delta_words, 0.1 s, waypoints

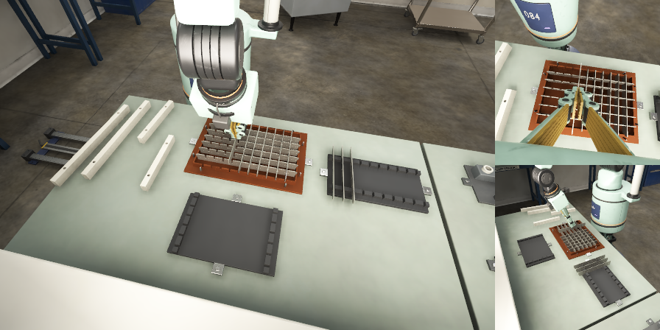R -17 496 499, 9 91 41, 98 0 -20, 1. Camera 581, 2 79 61, 100 -3 0

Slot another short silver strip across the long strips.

R down 2 near 1 tipaway 0 close 1
